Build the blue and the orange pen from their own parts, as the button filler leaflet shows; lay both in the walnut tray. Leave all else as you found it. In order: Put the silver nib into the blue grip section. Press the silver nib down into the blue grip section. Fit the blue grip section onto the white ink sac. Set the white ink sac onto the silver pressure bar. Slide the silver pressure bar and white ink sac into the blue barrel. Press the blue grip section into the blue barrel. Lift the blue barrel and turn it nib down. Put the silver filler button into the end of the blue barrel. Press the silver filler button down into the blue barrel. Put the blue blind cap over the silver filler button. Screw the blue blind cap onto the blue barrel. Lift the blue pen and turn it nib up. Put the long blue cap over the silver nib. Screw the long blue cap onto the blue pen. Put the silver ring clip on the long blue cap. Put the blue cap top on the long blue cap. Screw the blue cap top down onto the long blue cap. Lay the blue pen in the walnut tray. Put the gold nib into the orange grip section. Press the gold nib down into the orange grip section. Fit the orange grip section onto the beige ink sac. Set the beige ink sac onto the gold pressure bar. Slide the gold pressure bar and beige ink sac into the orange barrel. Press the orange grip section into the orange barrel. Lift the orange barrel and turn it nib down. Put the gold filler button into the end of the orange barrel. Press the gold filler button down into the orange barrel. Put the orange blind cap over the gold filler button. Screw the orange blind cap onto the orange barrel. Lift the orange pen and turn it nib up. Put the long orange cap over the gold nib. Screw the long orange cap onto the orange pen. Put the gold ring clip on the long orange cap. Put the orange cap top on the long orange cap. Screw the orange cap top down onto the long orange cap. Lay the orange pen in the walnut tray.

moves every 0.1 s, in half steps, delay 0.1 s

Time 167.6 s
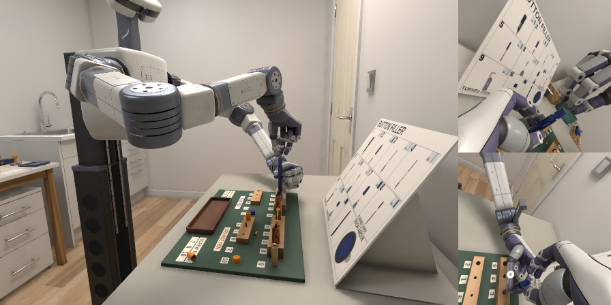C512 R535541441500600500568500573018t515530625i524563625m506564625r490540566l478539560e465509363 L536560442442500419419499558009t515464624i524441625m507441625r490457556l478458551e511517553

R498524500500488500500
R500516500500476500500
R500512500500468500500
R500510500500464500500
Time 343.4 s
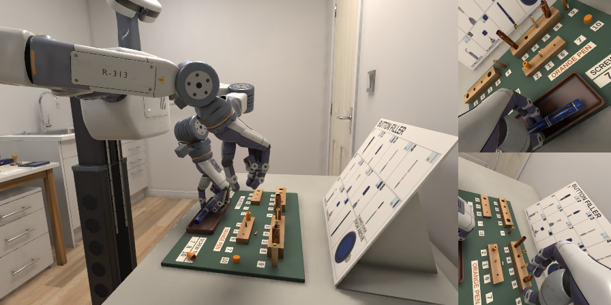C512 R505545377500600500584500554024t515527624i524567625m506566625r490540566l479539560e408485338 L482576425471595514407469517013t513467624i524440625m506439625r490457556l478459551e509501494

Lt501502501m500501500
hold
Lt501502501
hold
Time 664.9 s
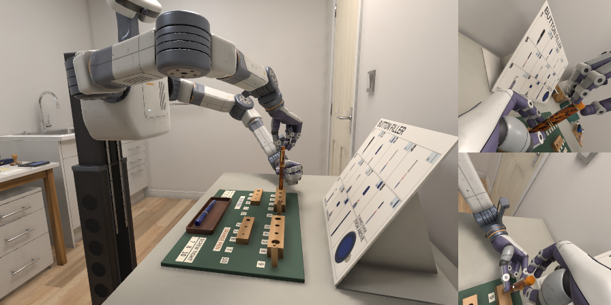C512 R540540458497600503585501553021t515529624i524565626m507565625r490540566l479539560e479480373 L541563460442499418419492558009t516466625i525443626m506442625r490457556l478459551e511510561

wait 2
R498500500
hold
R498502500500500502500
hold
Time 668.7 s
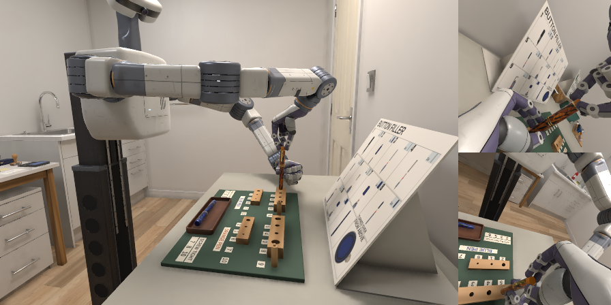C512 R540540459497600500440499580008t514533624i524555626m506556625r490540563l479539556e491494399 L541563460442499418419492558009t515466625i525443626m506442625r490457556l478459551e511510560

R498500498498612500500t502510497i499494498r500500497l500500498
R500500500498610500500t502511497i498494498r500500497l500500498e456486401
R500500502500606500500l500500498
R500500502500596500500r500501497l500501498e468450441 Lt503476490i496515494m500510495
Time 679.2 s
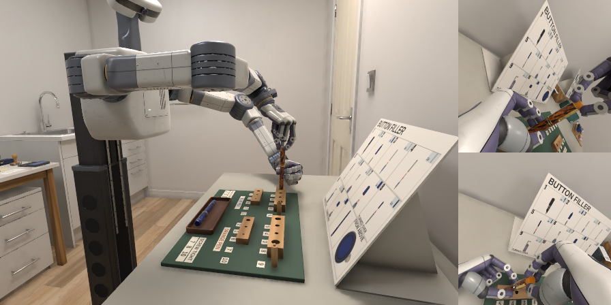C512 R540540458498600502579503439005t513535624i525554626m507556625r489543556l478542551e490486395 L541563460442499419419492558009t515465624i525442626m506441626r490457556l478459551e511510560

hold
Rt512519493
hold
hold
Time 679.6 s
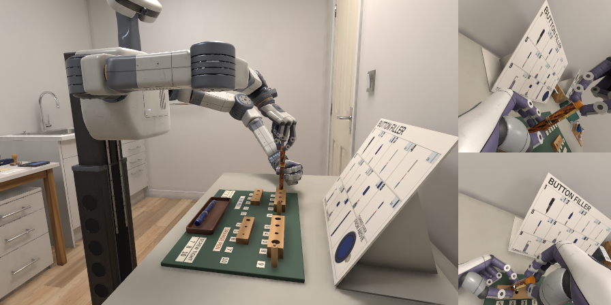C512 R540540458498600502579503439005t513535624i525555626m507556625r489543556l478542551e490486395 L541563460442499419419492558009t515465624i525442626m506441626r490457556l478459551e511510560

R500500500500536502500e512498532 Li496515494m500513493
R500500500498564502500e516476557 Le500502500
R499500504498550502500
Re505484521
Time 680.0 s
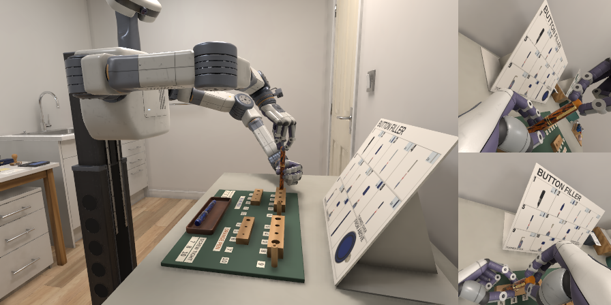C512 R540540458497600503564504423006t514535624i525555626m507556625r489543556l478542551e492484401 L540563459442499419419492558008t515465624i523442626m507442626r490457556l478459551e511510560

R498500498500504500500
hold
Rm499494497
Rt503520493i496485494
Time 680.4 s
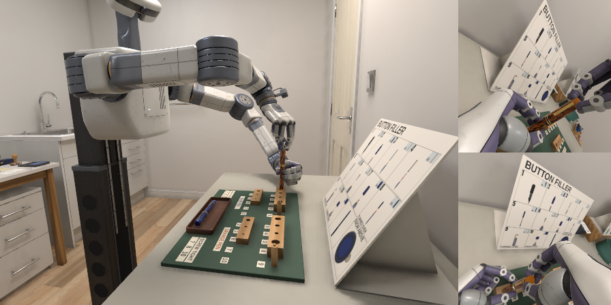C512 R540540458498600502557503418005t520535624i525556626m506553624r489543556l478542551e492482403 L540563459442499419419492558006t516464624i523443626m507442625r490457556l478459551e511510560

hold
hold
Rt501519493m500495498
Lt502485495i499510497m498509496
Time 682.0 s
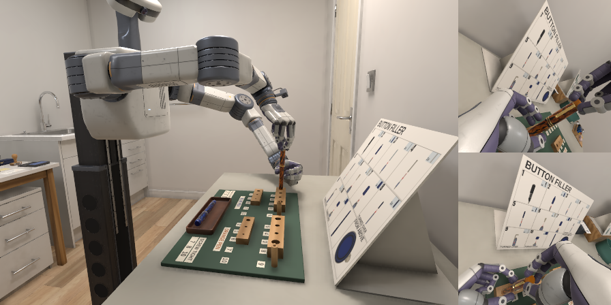C512 R540540458498600502557503418005t518535624i526555626m506554625r489543556l478542551e492482403 L541563460442499418419492558019t516470624i523436625m506436625r490459563l478460558e511510560

Lr500500502
hold
hold
hold
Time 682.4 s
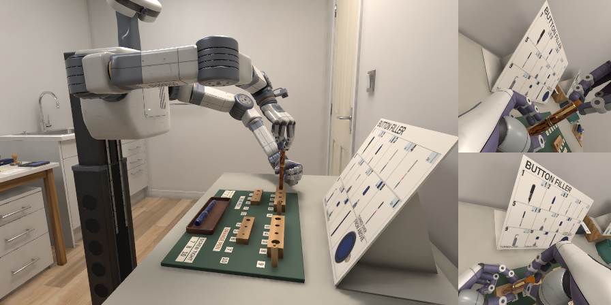C512 R540540458498600502557503418005t516535624i526555626m506555625r489543556l478542551e492482403 L541563460442499418419492558019t516470624i523436625m506436625r490459565l479461559e511510560

hold
hold
hold
hold
hold
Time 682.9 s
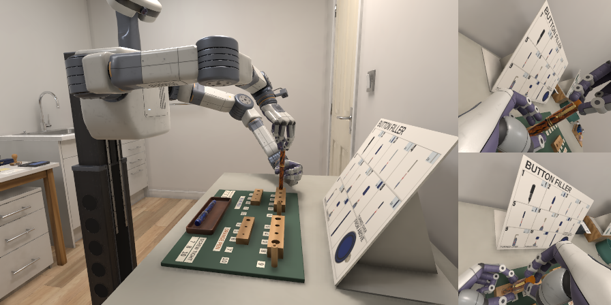C512 R540540458498600502557503418005t516535624i526555626m506555625r489543556l478542551e492482403 L541563460442499418419492558019t516470624i523436625m506436625r490459566l479461559e511510560

hold
hold
Rt500518493
hold
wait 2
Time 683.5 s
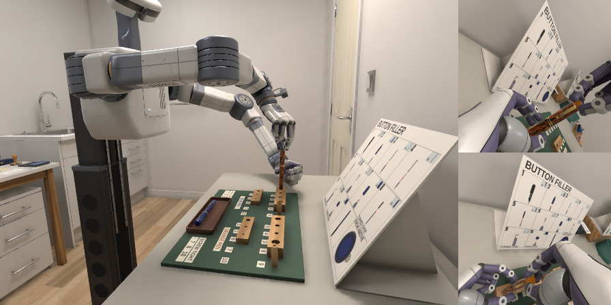C512 R540540458498600502557503418005t514535624i525554625m506556625r489543556l478542551e492482403 L541563460442499418419492558019t516470624i523436625m506436625r490459566l479461559e511510560

hold
hold
Rt503519493i495488495m500492496
hold
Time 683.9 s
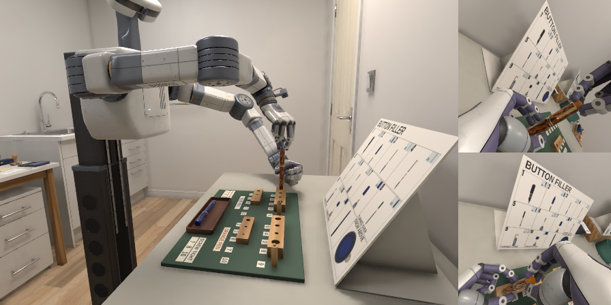C512 R540540458498600502557503418005t514535624i525553625m506556625r489543556l478542551e492482403 L541563460442499418419492558019t516470624i523436625m506436625r490459566l479461559e511510560

hold
hold
hold
Lt499496500i500505500m500505500
hold
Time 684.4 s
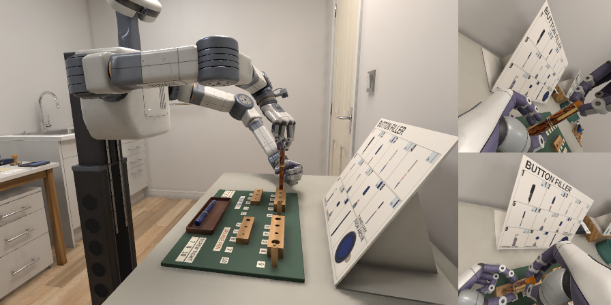C512 R540540458498600502557503418006t514534624i523555626m506556625r489543556l478542551e492482403 L541563460442499418419492558019t516470624i523436625m506436625r490459566l479461559e511510560

Lt500496500i500505500m500505500
Lt500501500i500505500m500505500
Li500505500m499500500
Lt500498499i500501499m500501499
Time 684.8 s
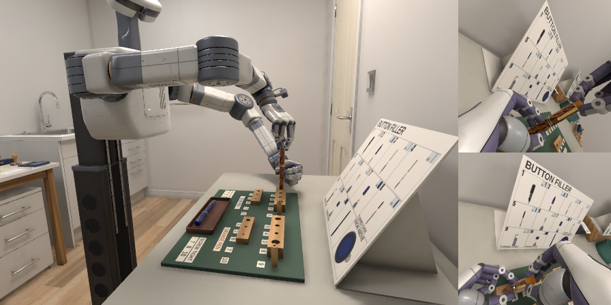C512 R540540458498600502557503418006t514534624i523555626m506556625r489543556l478542551e492482403 L541563460442499418419492558012t515468625i523441626m507441626r490459566l479461559e511510560

Lt501488497i500503498m500503498r500500499l500500499
Lt502481494i499506497m500508496r500500497l500500497
Lt502479493i498509497m499510496l501500497
Lr500500497
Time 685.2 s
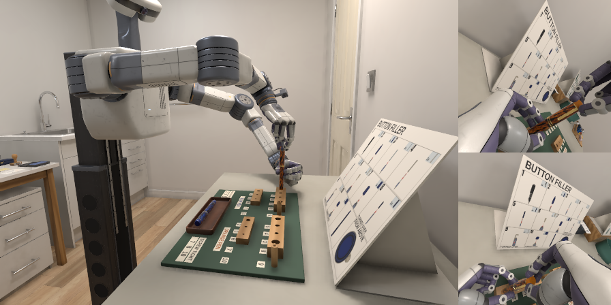C512 R540540458498600502557503418006t514534624i523555626m506556625r489543556l478542551e492482403 L541563460442499418419492558010t515466624i524442625m507441625r490459564l478460558e511510560

Lr500500497l501499498
Ll500500498
Lr500500497l500500498
Rt502514496i499491497m500495498 Ll500500498
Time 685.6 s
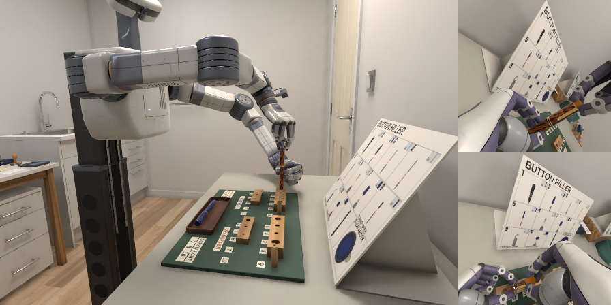C512 R540540458498600502557503418006t514534624i523555626m506556625r489543556l478542551e492482403 L541563460442499418419492558009t515466624i523442625m506442625r490459561l479460555e511510560

Rt501504499i500497499m500498499 Lr500499497l500499498
Rt500499500i500501500m500501500
Rt500497500i499504500m500503500
Rt500495500i499506500m500506500 Lr499499498l500499498
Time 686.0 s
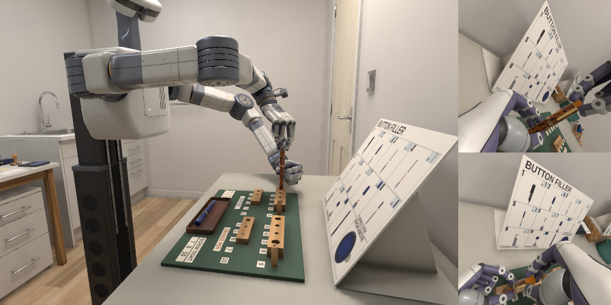C512 R540540458498600502557503418008t514533624i524556626m506557625r489543556l478542551e492482403 L541563460442499418419492558009t515466624i523442625m506442625r490459558l479459553e511510560

Rt501491500i499513499m500510500r500500503l500499501
Rt501495500m500509500r500499504l501498505
Rt501498500i500505499m500504500r500498507l501498504
Rt500501500i500499500r500499504l501499506
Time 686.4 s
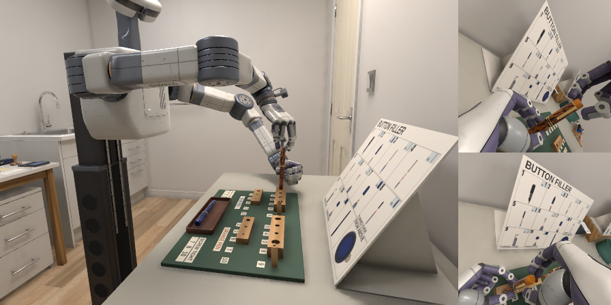C512 R540540458498600502557503418026t515526624i523567625m506566625r490543558l478541552e492482403 L541563460442499418419492558009t515466624i523442625m506442625r490458556l478458551e511510560

Rr500500503
Rr500500502l500500504
R500498500r500500502l500500502
R500494500
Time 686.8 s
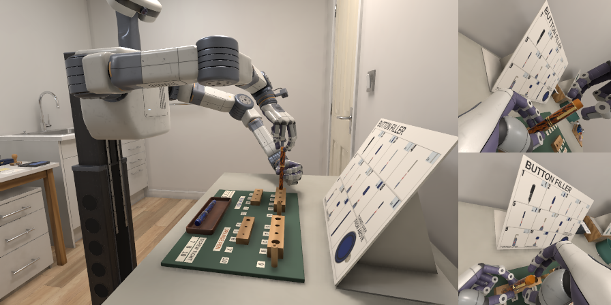C512 R540540458498600502557503418025t515527624i523567625m506567625r490542563l478539558e492482403 L541563460442499418419492558009t515466624i523442625m506442625r490458556l478458551e511510560

R500484500r500499501
R497476493e497470495
R488472474r500499501e490458474
R477472452e483462453 L500498500
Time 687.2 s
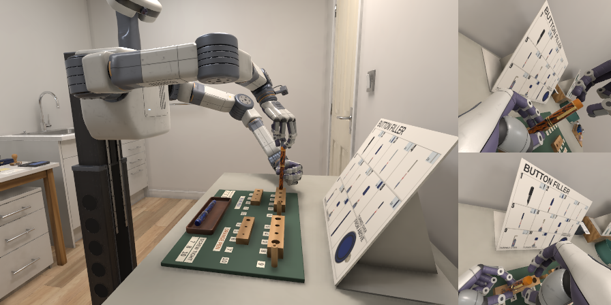C512 R540537458498600502557503418025t515527625i523566625m506567625r490541565l478539559e492480403 L541563460442499418419492558009t515466624i523442625m506442625r490458556l478458551e511510560

R464480424500496502500e471484419 L500494498
R455488403500486502500e457500393 L498488498
R451494392500472500500 L495478495
R447498391500458500500 L485470490502498498500
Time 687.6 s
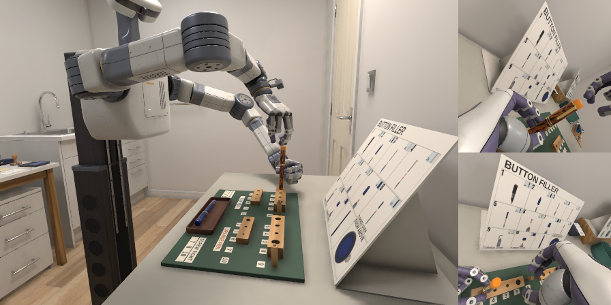C512 R532533441497600502562503422025t515527625i523566625m506566625r490540566l478539559e482475380 L541561460442499418419492558009t515466624i523442625m506442625r490458556l478458551e511508562

R447500391500446500500 L467470479511496494500
R448502396500440498500e377500373 L450476469520492487500
R456502411498446498500 L444484466529490482500
R462502426498454500500 L446490466533488479500e485494534
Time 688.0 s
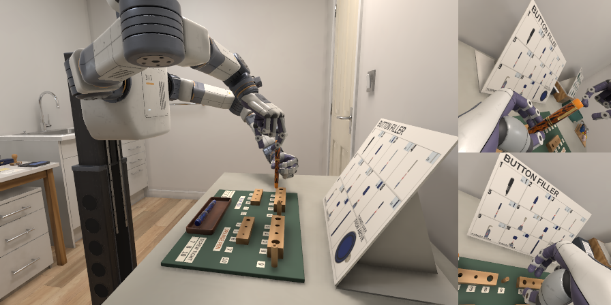C512 R521533418498600501587502451025t515527625i523566625m506566625r490540566l478539559e459476354 L533556455446511416416492553009t515466624i523442625m506442625r490458556l478458551e510504568

R469502433500460500500 L450494469535488479500
R474502442500466500500 L453498473533490481500
R477502450500470500500 L459498478529492482500e446606526
R480502457500474500500 L468498483527490484500e455592504
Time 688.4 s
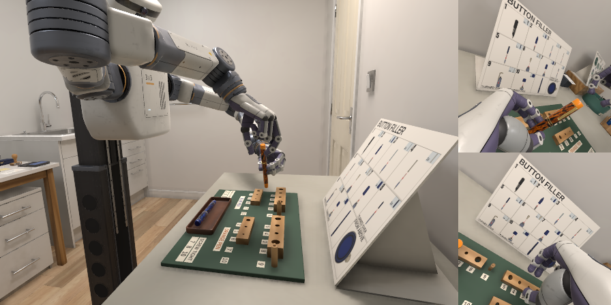C512 R515533405498600500597502477025t515527625i523566625m506566625r490540566l478539559e439479343 L523556448456538419411493545009t515466624i523442625m506442625r490458556l478458551e501517575

R480502457500474498500 L474498482525488483500e469568489
R480504455500474498500 L473498480525488483500e485550476
R472506441500466500500 L458500470535488479500e501546452
R464508424500456502500 L441500459546484472500e516544415
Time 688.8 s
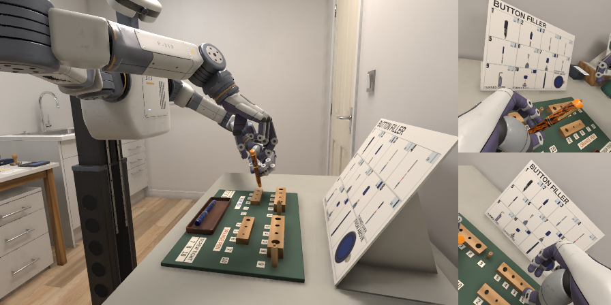C512 R511534397499600500600501494025t515527625i523566625m506566625r490540566l478539559e427481340 L518556445466555424407496538009t515466624i523442625m506442625r490458556l478458551e497526573

R459510417502450500500 L431502450553480467500e534532374
R463512420502452498500 L427506445558478464500e552500336
R468514427500456498500 L427510445560478462500e546486305
R473518437500460498500 L429516447560478462500e518488292
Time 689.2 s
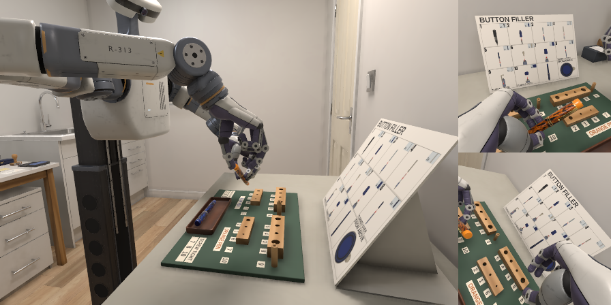C512 R503535381499600500596501527025t515527625i523566625m506566625r490540566l478539559e406484338 L505558437491584447403505525009t515466624i523442625m506442625r490458556l478458551e504532549

R475520448500464498500 L429522449558480464500
R481514463500472498500 L436528456549484471500e472486330
R487510476498482500500 L447534464535488479500e472480373
R495506491 L467538477520492487500e475490424
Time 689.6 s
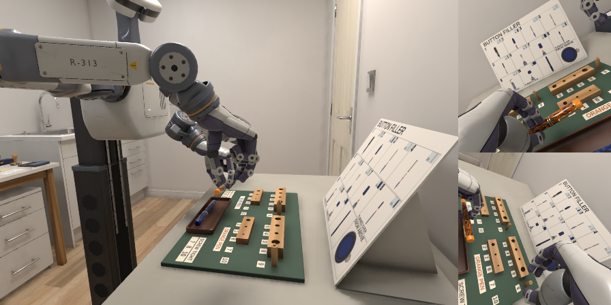C512 R498539370500600501587499550025t515527625i523566625m506566625r490540566l478539559e399486338 L492562428519597483404522516009t515466624i523442625m506442625r490458556l478458551e503531510

R500502500500498500500 L482536487511496495500e479508465
L491526495504500499500e483520491
L494516497e486520500
hold
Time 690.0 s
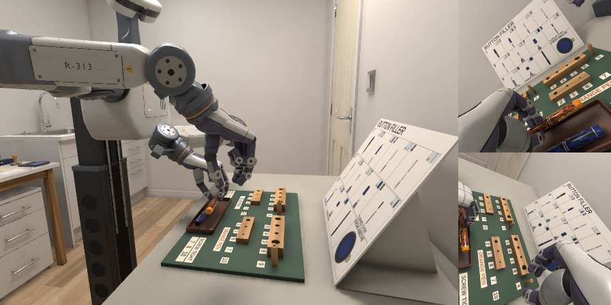C512 R498540369500600501585499553025t515527625i523566625m506566625r490540566l478539559e398486338 L487569425526596493405526515009t515466624i523442625m506442625r490458556l478458551e498531499

hold
hold
L500506500500502502500
R500500500 L502514500500504502500e496514514
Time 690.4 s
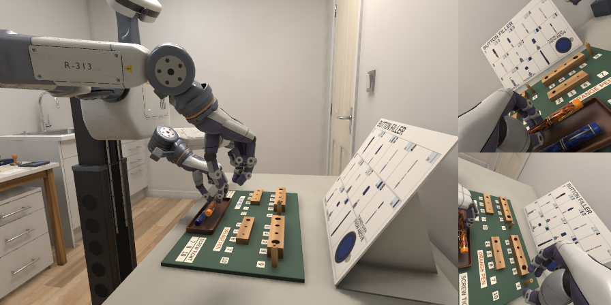C512 R497540369500600501585499553025t515527625i523566625m506566625r490540566l478539559e398486338 L487570424526596493405526515009t515466624i523442625m506442625r490458556l478458551e498533500

L502520502500506500500m500510495r500499500e491522517
L502522500498506500500e490524517
L500520500e490522515
L500518500e488520510
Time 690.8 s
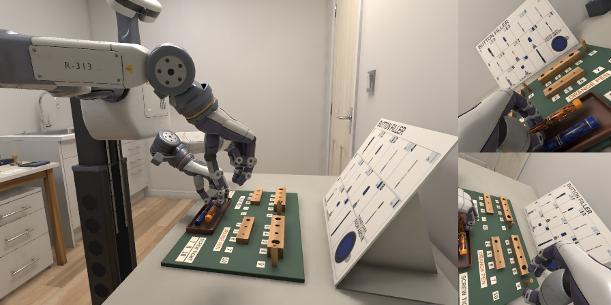C512 R497540369500600500585499553025t515527625i523566625m506566625r490540566l478539559e398486338 L487575424525597492405526518009t515466624i523442625m507442625r490457556l478458551e496536503

L500514500e487518508
L500510500e489516506
L500506500e493510505
Le498504502
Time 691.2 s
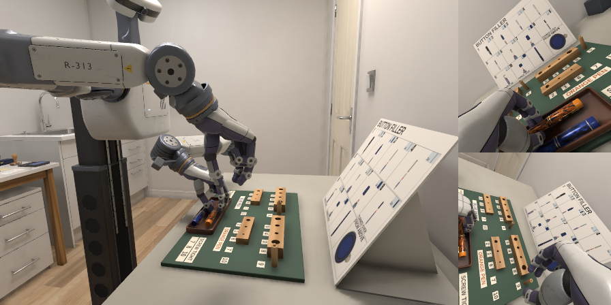C512 R497540369500600500585499553025t515527625i523566625m506566625r490540566l478539559e398486338 L487577424525597491405526518009t515466624i523442625m507442625r490457556l478458551e494540505

hold
hold
Lt501482493
Lt500491497i499505498m499505498
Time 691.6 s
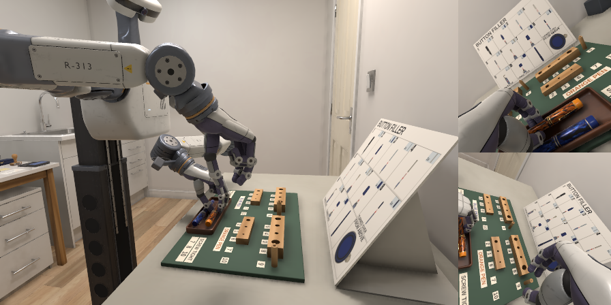C512 R497540369500600500585499553025t515527625i523566625m506566625r490540566l478539559e398486338 L487577424525597491405526518009t515466624i523442625m507442625r490457556l478458551e493541505

Lt501500500i500501500m500501500
Lt500502500i500498500m500498500
Lt500502500i500498500
hold
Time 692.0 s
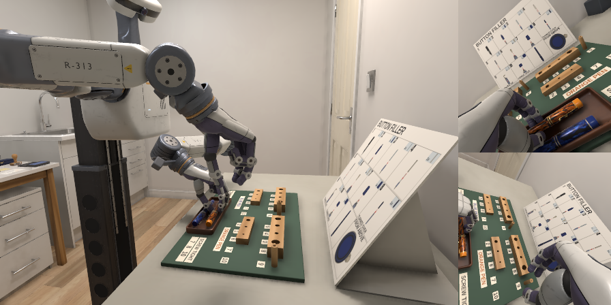C512 R497540369500600500585499553025t515527625i523566625m506566625r490540566l478539559e398486338 L487577424525597491405526518012t516467624i523441626m507441625r490457556l478458551e494540505

hold
Lm500499500
Lt500502500
Lt500502501
Li500499500
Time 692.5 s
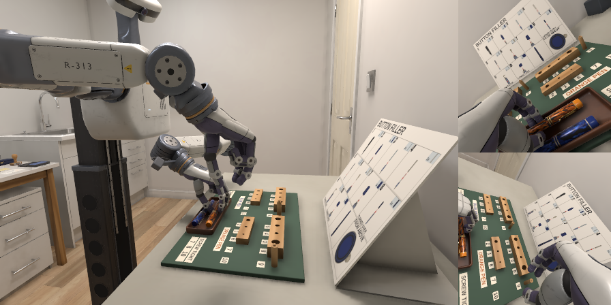C512 R497540369500600500585499553025t515527625i523566625m506566625r490540566l478539559e398486338 L487577424525597491405526518012t516467624i523440625m506440625r490457556l478458551e493541505

Lt500502501
Lt500503501
hold
L502500500
